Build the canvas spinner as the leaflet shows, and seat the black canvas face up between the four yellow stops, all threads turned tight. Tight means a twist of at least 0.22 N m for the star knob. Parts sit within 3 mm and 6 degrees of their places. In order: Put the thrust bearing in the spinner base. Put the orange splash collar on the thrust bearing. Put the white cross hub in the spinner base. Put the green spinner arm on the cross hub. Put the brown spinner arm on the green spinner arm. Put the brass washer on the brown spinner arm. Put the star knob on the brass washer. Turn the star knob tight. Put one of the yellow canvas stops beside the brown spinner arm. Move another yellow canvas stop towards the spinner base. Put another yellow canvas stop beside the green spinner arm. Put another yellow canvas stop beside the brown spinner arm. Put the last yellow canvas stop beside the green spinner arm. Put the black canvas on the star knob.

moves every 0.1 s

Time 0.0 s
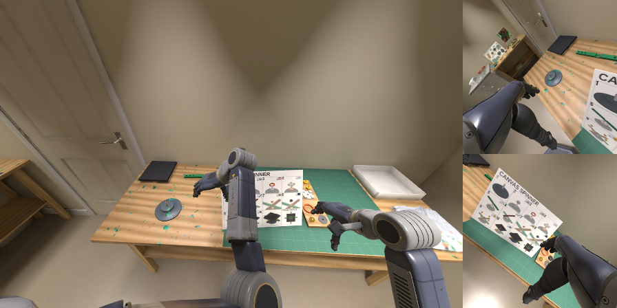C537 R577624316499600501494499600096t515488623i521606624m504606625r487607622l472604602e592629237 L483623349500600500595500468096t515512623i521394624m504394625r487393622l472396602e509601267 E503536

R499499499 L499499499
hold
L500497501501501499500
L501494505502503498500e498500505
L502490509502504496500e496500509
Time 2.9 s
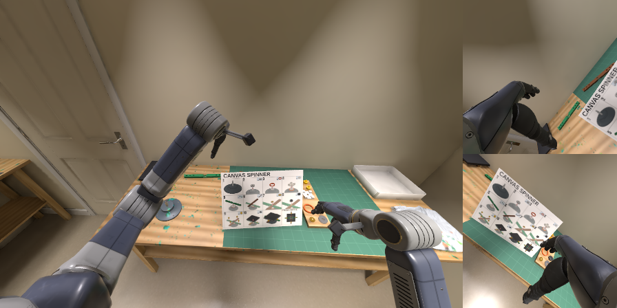C537 R577624316499600501494499600096t515488623i521606624m504606625r487607622l472604602e592629237 L488578369478592533472526408096t515512623i521394624m504394625r487393622l472396602e437590312 E503536

L482532490491503510500e470495495
L481530490491502509500e474495495
L482526490492501507500e478495495
L484523490493501506500e481497494
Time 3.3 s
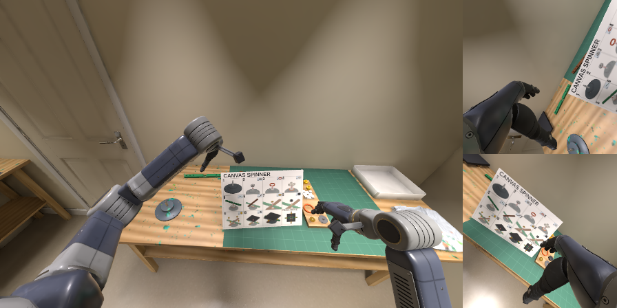C537 R577624316499600501494499600096t515488623i521606624m504606625r487607622l472604602e592629237 L479591365466591522466510407096t515512623i521394624m504394625r487393622l472396602e425588309 E503536

L486519491494500505500e485497495
L489515493495500503500e491496497
L493509495496500502500e494498498
L496504497e497499499
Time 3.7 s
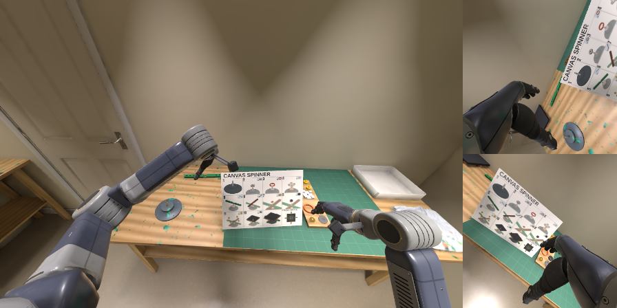C537 R577624316499600501494499600096t515488623i521606624m504606625r487607622l472604602e592629237 L475599362461591515465500406096t515512623i521394624m504394625r487393622l472396602e419587307 E503536

hold
hold
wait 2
L499499498
hold
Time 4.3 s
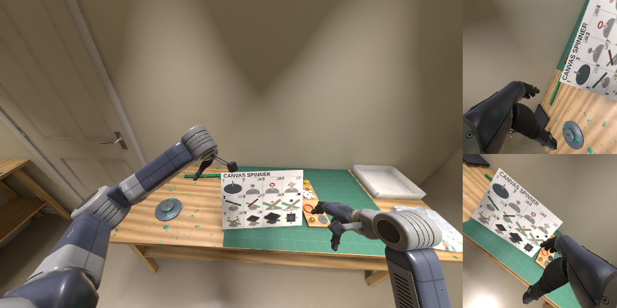C537 R577624316499600501494499600096t515488623i521606624m504606625r487607622l472604602e592629237 L474599362461591515465500406096t515512623i521394624m504394625r487393622l472396602e419587307 E503536

L499499498
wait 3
Li499500500m500504500
Li498500500m500524497r500516501l500505502
Li496500500m501551480r500544493l502529507
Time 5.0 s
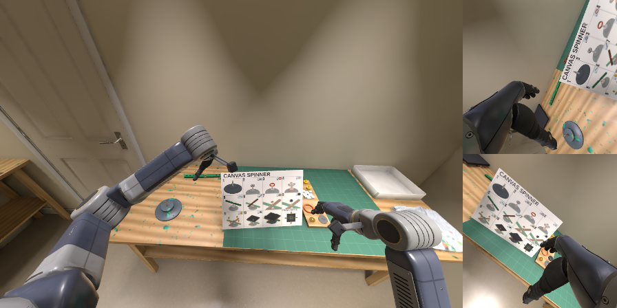C537 R577624316499600501494499600096t515488623i521606624m504606625r487607622l472604602e592629237 L474599361461591515465500406096t515512623i521394624m504397625r487394622l472396602e419587307 E503536

Li495500500m502555456r502562465l506558491
Lm502534457r503548448l507558463
Lm501512474r502519457l505533455
Lm500503492r501503481l501507467
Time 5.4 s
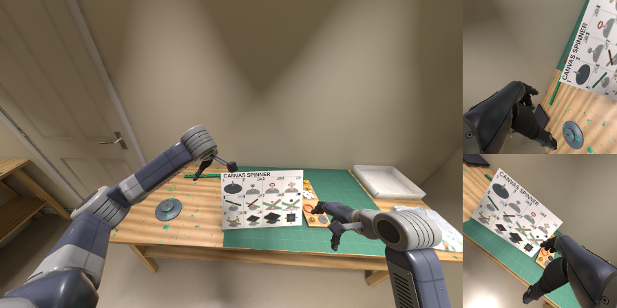C537 R577624316499600501494499600096t515488623i521606624m504606625r487607622l472604602e592629237 L474599361461591515465500406071t515512623i515396624m506455580r490460574l479462573e419587307 E503536

Lm500501495
Lr500500498
Ri499500500m500496500 Lr500500496l500500498
Ri497500500m500476497r500484501l500495502
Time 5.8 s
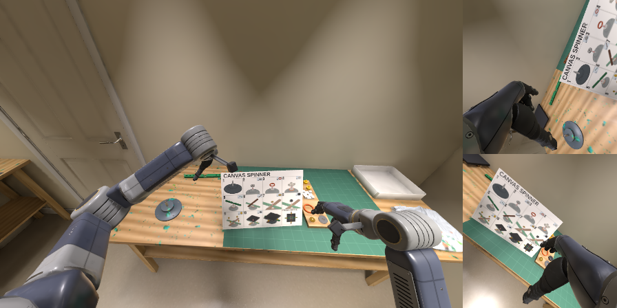C537 R577624316499600501494499600096t515488623i521606624m504606625r487607622l472604602e592629237 L474599361461591515465500406071t515512623i515396624m506456575r490459568l478461560e419587307 E503536

Ri496500500m501449480r500456492l502471507
Ri495500500m502445456r502438465l506442491
Rm502466457r503453448l507442463
Rm501488474r502479458l505467455
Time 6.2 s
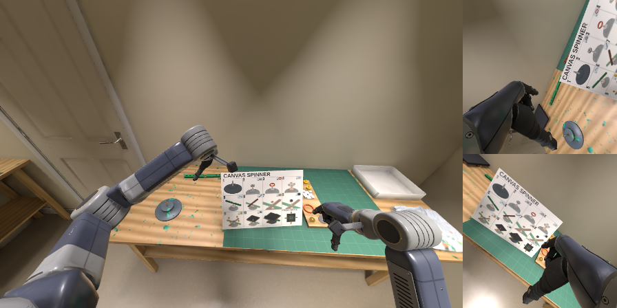C537 R577624316499600501494499600073t515488623i516605624m506546586r489543589l478546594e592629237 L474599361461591515465500406071t515512623i515396624m506456575r490460567l478461560e419587307 E503536

Rm501497492
Rm500499495l500500490
Rr500500498l501500498
Rr500500498l501500498
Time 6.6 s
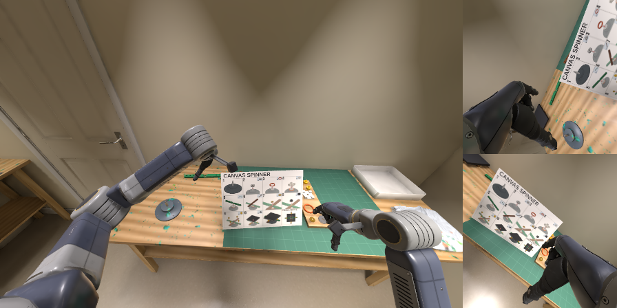C537 R577624316499600501494499600072t515488623i515605624m506544575r490540570l479538563e592629237 L474599361461591515465500406071t515512623i515396624m506456575r490460567l478461560e419587307 E503536

Rm500500499r500500498 B501498500
Rr500500498l500500498 B505491500
Rr500500498l500500498 B511481500
B516471501
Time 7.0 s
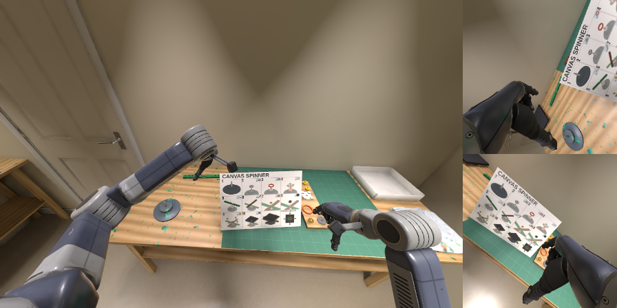C537 R578624316499600501494499600072t515488623i515605624m506544575r490540567l479539561e595629239 L475599362461591515465501406071t515512623i515396624m506456575r490460567l478461560e421587308 E503536

B520462501
Rr500501500 B524455500
B528450500
B530447501
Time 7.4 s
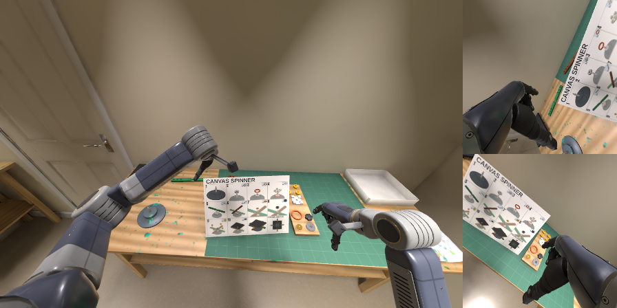C537 R577624316499600501494499600072t515488623i515605624m506544575r490540566l479539560e592629238 L474599362461591515465500406071t515512623i515396624m506456575r490460567l478461560e419587308 E503536

B531444501
B531444501
B530445501
B528449500
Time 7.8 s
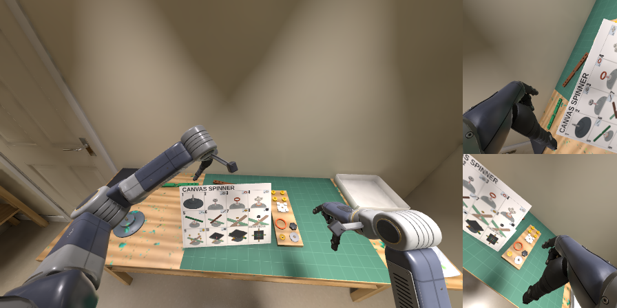C537 R577624316499600501494499600072t515488623i515605624m506544575r490540566l479539560e592629237 L474599361461591515465500406071t515512623i515396624m506456575r490460567l478461560e419587307 E503536

B525454500
B521460501
B517468501
B513478500
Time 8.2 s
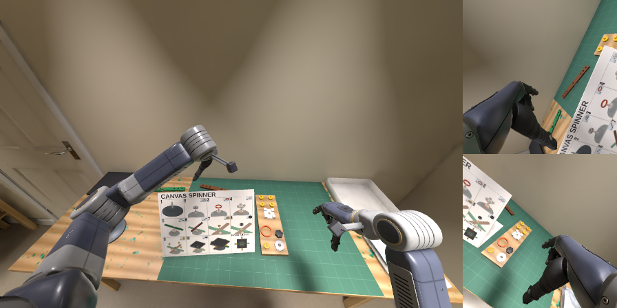C537 R576624315498600501494499600072t515488623i515605624m506544575r490540566l479539560e591629237 L473599361460591515465500406071t515512623i515396624m506456575r490460567l478461560e417587306 E503536

B507487500
hold
hold
hold
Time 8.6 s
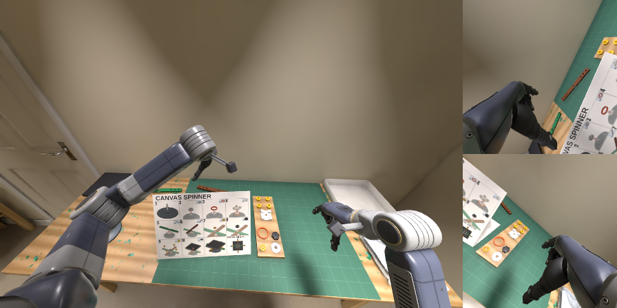C537 R576624315499600501494499600072t515488623i515605624m506544575r490540566l479539560e592629237 L473599361461591515465500406071t515512623i515396624m506456575r490460567l478461560e418587307 E503536

hold
hold
hold
hold
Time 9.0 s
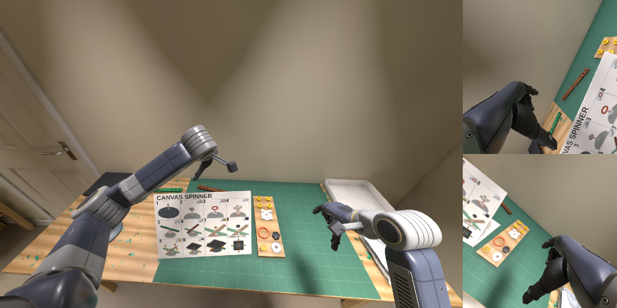C537 R577624316499600501494499600072t515488623i515605624m506544575r490540566l479539560e592629237 L474599362461591515465500406071t515512623i515396624m506456575r490460567l478461560e419587307 E503536

hold
hold
hold
hold
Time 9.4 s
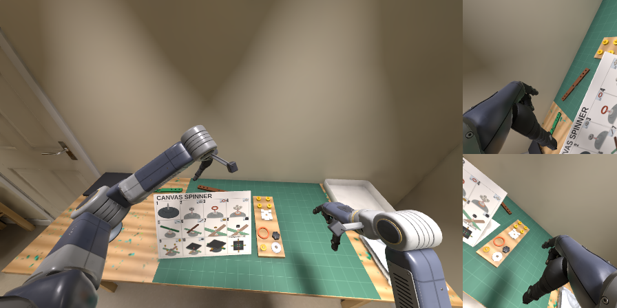C537 R577624316499600501494499600072t515488623i515605624m506544575r490540566l479539560e592629237 L474599361461591515465500406071t515512623i515396624m506456575r490460567l478461560e419587307 E503536

hold
R500504499e501503501 L500504499e501504500
R500510499e501511501 L500511499e501511500
R499517499e500518501 L499517499e500518500
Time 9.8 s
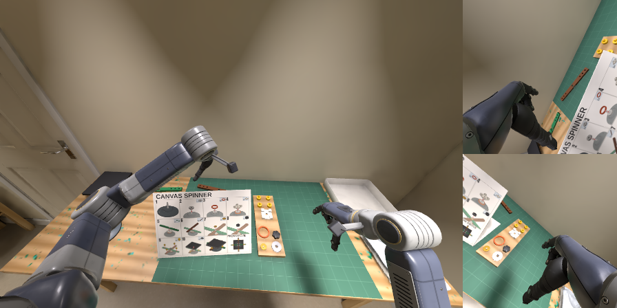C537 R577624316499600501494499600072t515488623i515605624m506544575r490540566l479539560e592628237 L474599362461591515465500406071t515512623i515396624m506456575r490460567l478461560e419586307 E503536

R499523499e497522499 L499523499e500522499
R500525499e496523498 L499524499e500523499
R500523499e497522499 L500523499e500523499
R499519499e501520501 L500519498e500520500
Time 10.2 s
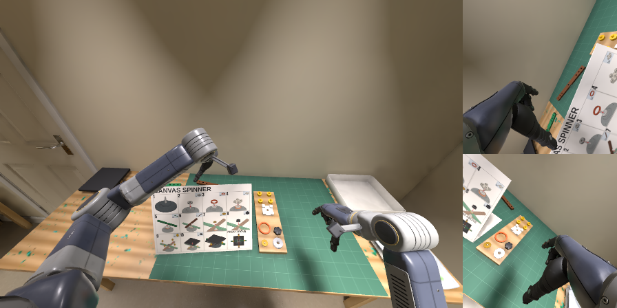C537 R577626316499600501494499600072t515488623i515605624m506544575r490540566l479539560e590629236 L474601362461591515465500406071t515512623i515396624m506456575r490460567l478461560e419587307 E503536

R499519499e502519501 L500518498e500519500
R500519498e501519501 L499519499e500520500
R500517498e503518502 L499517499e501519501
R499511499e508514505 L499511499e501514502
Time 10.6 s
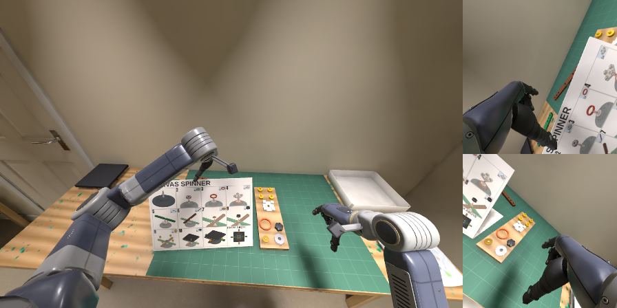C537 R577625316499600501494499600072t515488623i515605624m506544575r490540566l479539560e591629237 L474600361461591515465500406071t515512623i515396624m506456575r490460567l478461560e419587307 E503536

hold
hold
hold
hold
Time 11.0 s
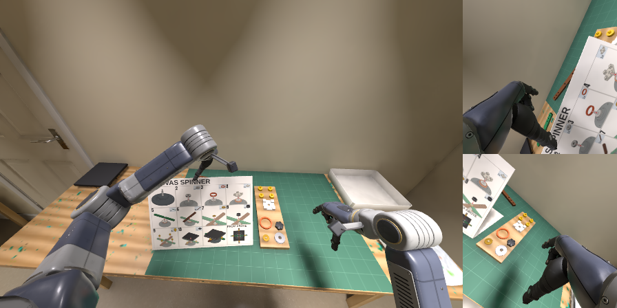C537 R577624316499600501494499600072t515488623i515605624m506544575r490540566l479539560e592629238 L474599361461591515465500406071t515512623i515396624m506456575r490460567l478461560e419587307 E503536

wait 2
E501501
E514510
E542528
E573550
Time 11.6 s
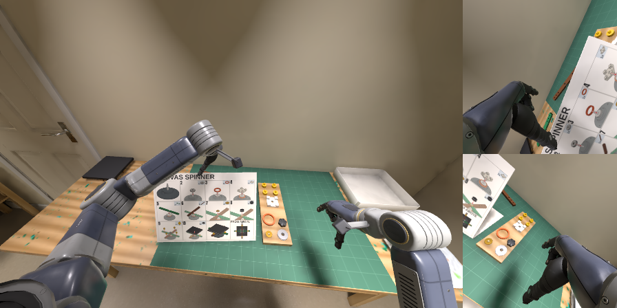C539 R582623311499600501500499600072t515488623i515605624m506544575r490540566l479539560e593628232 L482598363462591517460500409071t515512623i515396624m506456575r490460567l478461560e424586313 E507539

E595565
E598567
E580554
E548533
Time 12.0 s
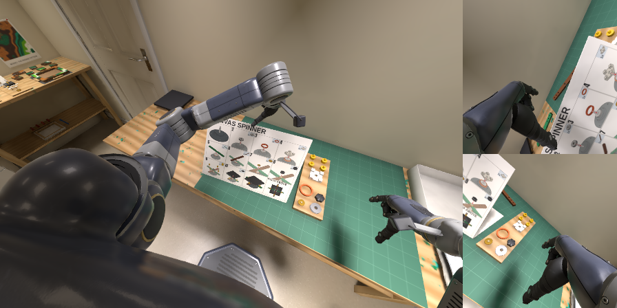C555 R608618276499600501539499592072t515488623i515605624m506544575r490540566l479539560e587622199 L537592363471591531427500432071t515512623i515396624m506456575r490460567l478461560e463580339 E530554

hold
hold
hold
hold
hold
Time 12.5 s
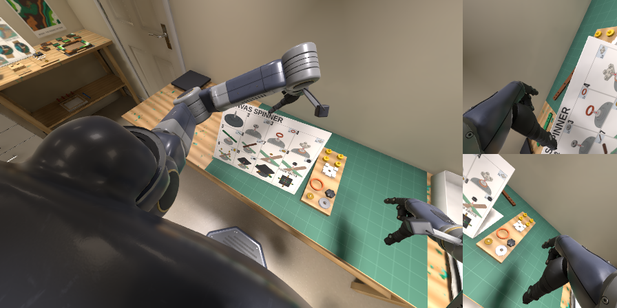C558 R612617268499600501546499589072t515488623i515605624m506544575r490540566l479539560e584621193 L547591360474591533422500438071t515512623i515396624m506456575r490460567l478461560e472579342 E534557

hold
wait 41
R510495498499500497500 L506497490500502500500t500497501i500503501
R522491497497499494500 L513496480500504500500t500489501i500512501
R534487495495498491500 L522499469500506500500t500489501i500512501
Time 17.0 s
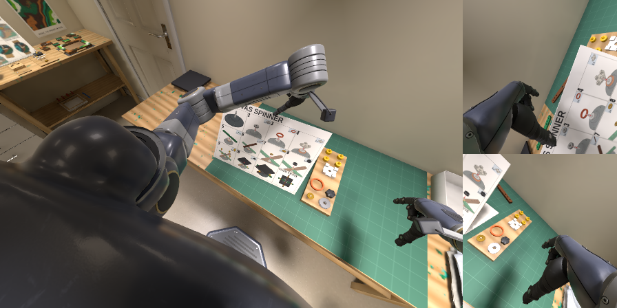C558 R619614267506600498545499589072t515488623i515605624m506544575r490540566l479539560e589619193 L551590355475591534419500441060t515505625i515405626m506456575r490460567l478461560e475579342 E534557

R542484494494498488500 L528503461500508500500t500487500i500511499
R545483494494498487500 L530505457500508500500t500489500i500510500e530498493
R545483494494498486500 L529506457500508500500t500489500i500504500e530497492
R545482494494499486500 L529507457500509500500t500494500i500504500e531499489
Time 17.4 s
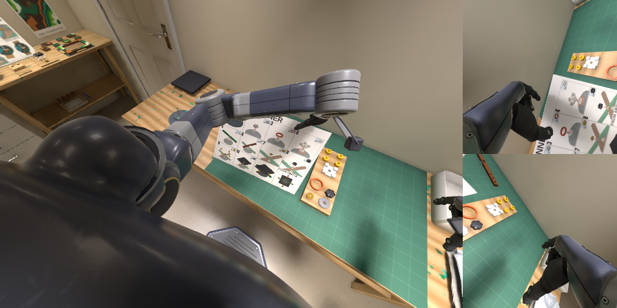C558 R640607265525596489542500591072t515488623i515605624m506544575r490540566l479539560e600609191 L565593336479591537413500452041t515492624i515415626m506456575r490460567l478461560e488578339 E534557

R542483495494499487500 L529507457500509500500t500496500i500504500m500500499r500500499e531500487
R534486496495498489500 L529507457500508500500t500488499i500514499m500500497r500500497l501499498e532499485
R524490496497499492500 L529507458500508499500t500496500i500504500m500500499r500500499l501500500e530499484
R512494498 L528507458500509499500t500502500i500497500m500500501r500500501e529499482
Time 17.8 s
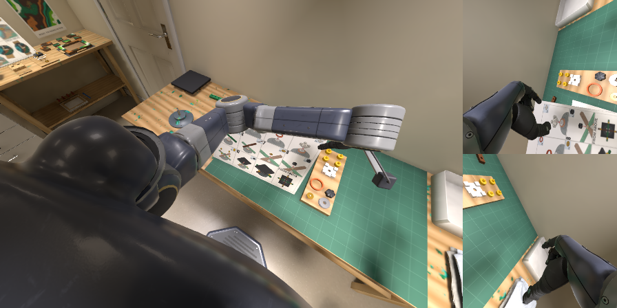C558 R654601263538591483541500591072t515488623i515605624m506544575r490540566l479539560e606602190 L578596317484590540407500463029t515484624i515423625m506456573r490460565l479461559e502578333 E534557

L528507458500509500500e529498480
L528509458500509500500e528499478
L527512460500508499500e525502477
L524519465500507499500e519505480
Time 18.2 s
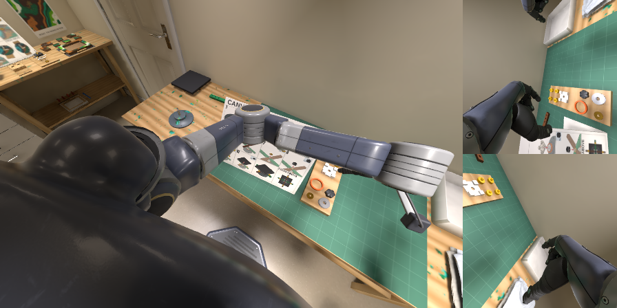C558 R654601263538591483541500591072t515488623i515605624m506544575r490540566l479539560e606602190 L592601300489590542403500475037t515489624i515418625m506456574r490460566l479461560e514577323 E534557

L520527470500506499500e513509482
L513535479499504499500e505515487
L506541488499503500500e499519491
L502543496e494520495
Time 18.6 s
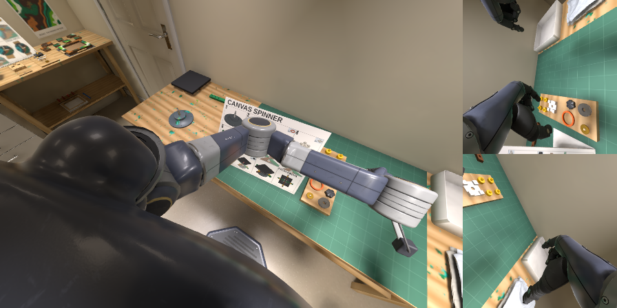C558 R654601263538591483541500591072t515488623i515605624m506544575r490540566l479539560e606602191 L597618292491591542402499481037t515489624i515418625m506456574r490460566l479461560e517583317 E534557

L500543499e492520496
L498543500500500499500e492519497
L498543499e492518496
L499543499e493518494
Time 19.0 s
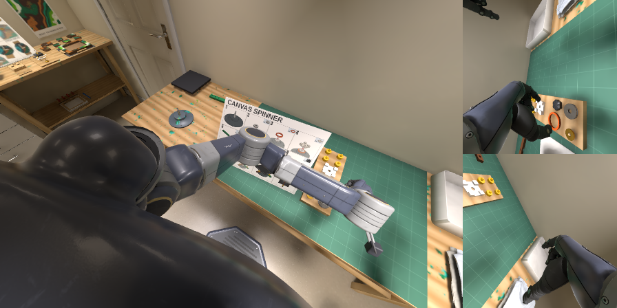C558 R654601263538591483541500591072t515488623i515605624m506544575r490540566l479539560e606602190 L597638291492591542402500481037t515489624i515418625m506456574r490460566l479461560e514591315 E534557

L498542500e494516493
L498535500
L499526500
L499514500
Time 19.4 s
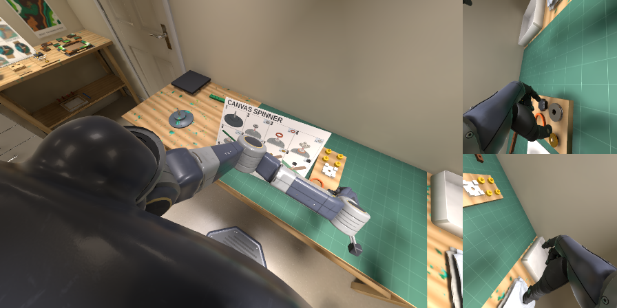C558 R654601263538591483541500591072t515488623i515605624m506544575r490540566l479539560e606602190 L597652292491591542402499481037t515489624i515418625m506456574r490460566l479461560e512598312 E534557

L498504500
hold
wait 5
R498499499
R497498499
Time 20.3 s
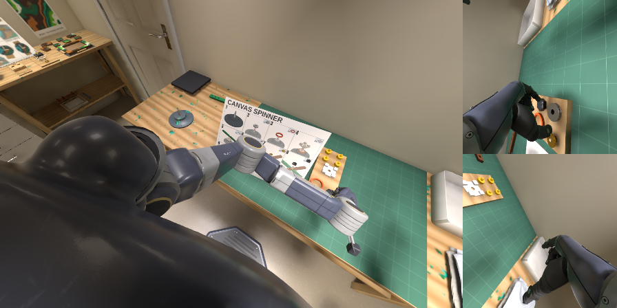C558 R654601263538591483541500591072t515488623i515605624m506544575r490540566l479539560e606602190 L597652292492591542402500481037t515489624i515418625m506456574r490460566l479461560e511598312 E534557

hold
hold
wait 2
L499499499
Le496511494
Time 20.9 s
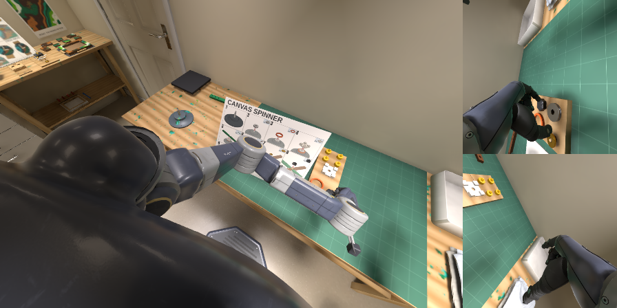C558 R654601263538591483541500591072t515488623i515605624m506544575r490540566l479539560e606602190 L597652291492591542402500481037t515489624i515418625m506456574r490460566l479461560e512598312 E534557

Le492519489
Le491520487
Le492518486
Le493516486
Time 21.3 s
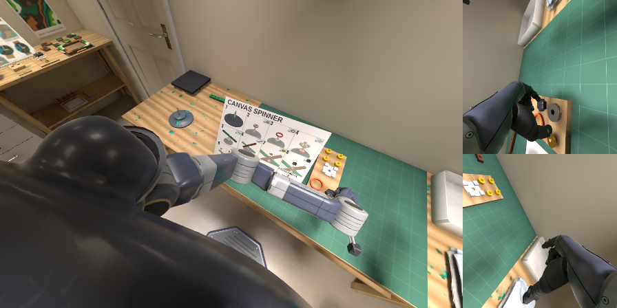C558 R654601263538591483541500591072t515488623i515605624m506544575r490540566l479539560e606601190 L597652291492591541402500481037t515489624i515418625m506456574r490460566l479461560e508606306 E534557

hold
hold
hold
hold
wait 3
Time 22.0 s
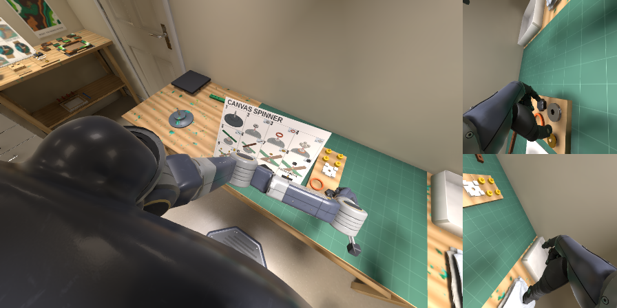C558 R654601263538591483541500591072t515488623i515605624m506544575r490540566l479539560e606602191 L597652291492591542402500481037t515489624i515418625m506456574r490460566l479461560e507608304 E534557

L497510500
L497520501
L497520501
L498516500
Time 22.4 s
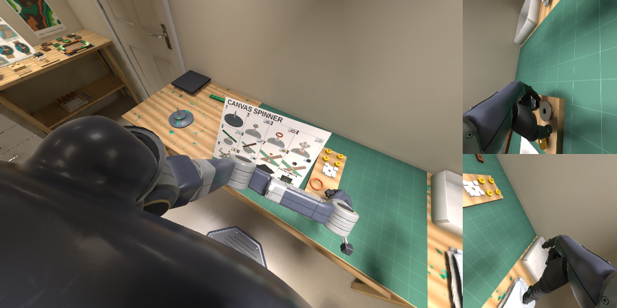C558 R654601263538591483541500591072t515488623i515605624m506544575r490540566l479539560e606602190 L597660292492591542402500481037t515489624i515418625m506456574r490460566l479461560e506610303 E534557

L499509499
hold
hold
Li501499500
hold
Lt501499500
Li501498500
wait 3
Lt502499501
Lt501496501i500503501
Lt501495500i500505500
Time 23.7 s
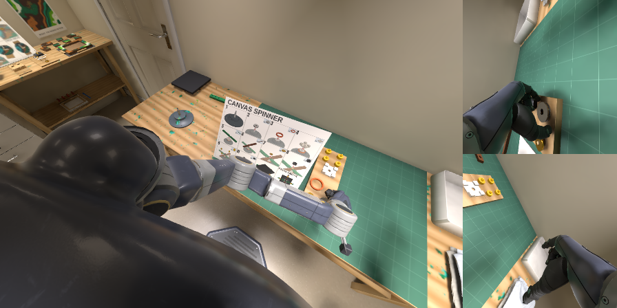C558 R654601263538591483541500591072t515488623i515605624m506544575r490540566l479539560e607602191 L597660292492591542402500481037t514489625i515418626m506456574r490460566l479461560e506611303 E534557

Lt501496500
hold
Lt501496500i500505500
hold
Li501505500
Lt502496500i501505500
Lt502495500i501505500
Li501505500
L497502500500500500500t502495500i501505500
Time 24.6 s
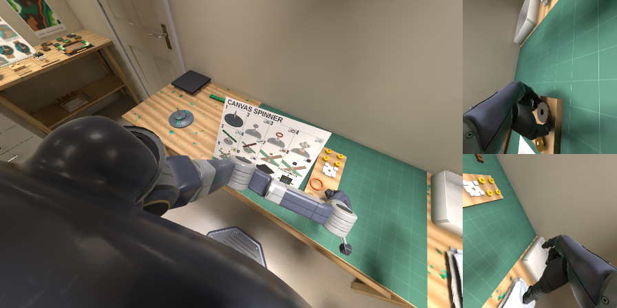C558 R654601263538591483541500591072t515488623i515605624m506544575r490540566l479539560e607602191 L597661292492591542402500481030t514485625i514424625m506456574r490460566l479461560e506611303 E534557

Lt501495500i500505500
Lt501495500i500505500
Lt501495500i500506500
Lt502494500i501506500
Lt502499500i501502500
Lt502494499i501507499m500500499r500500499
Lt502489498i502513497m500500497r500500497l500500498
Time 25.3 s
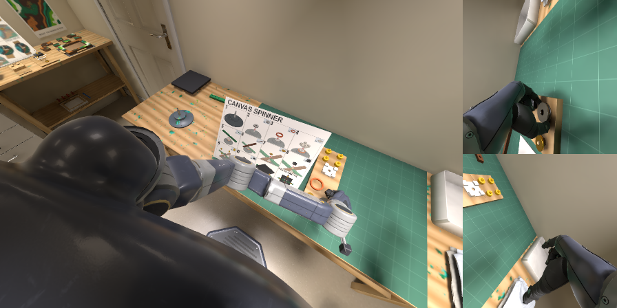C558 R654601263538591483541500591072t515488623i515605624m506544575r490540566l479539560e607602191 L597660292493590542402501481025t514482625i515426626m506457574r490460566l479461560e505611303 E534557

L498501500t502484497i502517496
L498491500m500500497r500500497l501500497
L498478500m500500497r500500497
L499461501t501489498i501511498m500500497r500500497l501499497
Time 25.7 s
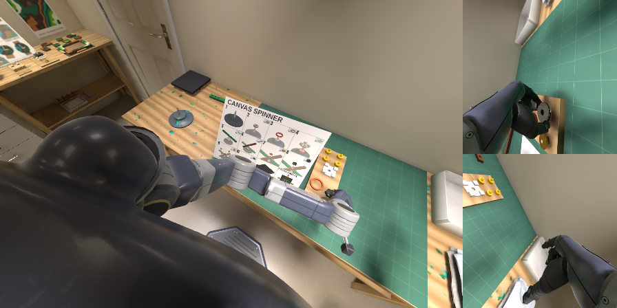C558 R654601263538591483541500591072t515488623i515605624m506544575r490540566l479539560e606601190 L597656292492591542402500481023t514481624i515428625m506456570r490460563l479461557e505610304 E534557

L497451501t501491498i501509498m500500497r500500497
L486455504500499500500t501489498i502511498m500500497r500500497l500500498
L473465510500497500500t501487498i502512498m500500497r500500497l500500498
L462480517500496500500t501486497i502514497m500500497l500500498e477507514
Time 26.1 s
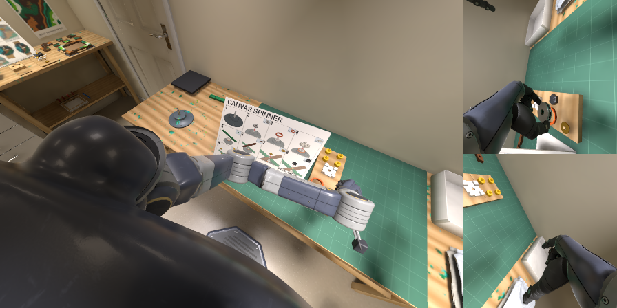C558 R654601263538591483541500591072t515488623i515605624m506544575r490540566l479539560e606601191 L591638294492591541402501479024t514481624i515428625m506456566r490460559l479460554e504608308 E534557

L454491520501495500500t501484497i502515497m500500497r500499498l500499498e467513513
L450496521501494501500m500499498e462516508
L450498521500494501500l500499499e460517504
L450498521500494501500t501485497m500499499r499499499l500499499e458516501
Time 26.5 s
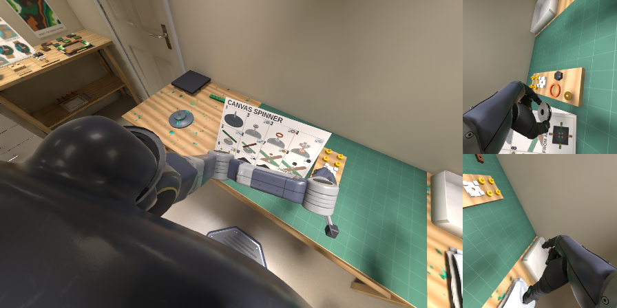C558 R654601263538591483541500591072t515488623i515605624m506544575r490540566l479539560e606602190 L571635303489591541404501472023t514480624i516428626m506456563r491459557l479459552e487615312 E534557

L450497521500494501500e457515497
L450497521500494501500e456515492
L450498522500494501500r500498499e455514488
L451498521501495501500e455512484
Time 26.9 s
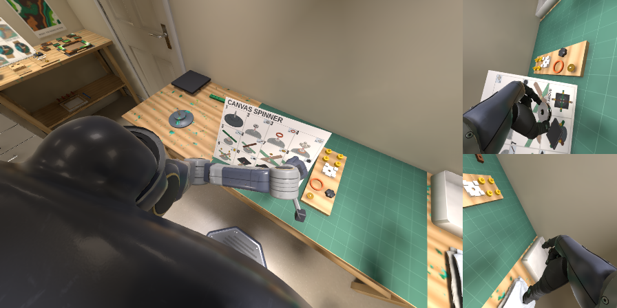C558 R654601263538591483541500591072t515488623i515605624m506544575r490540566l479539560e606602190 L549634313485591539407501463024t514480624i516428626m506455563r490458556l478459551e467622308 E534557

L452497520501495501500e456508482
L453497520500494500500e455498494
L452497521500494500500e451489504
L450498522500494501500e448484502
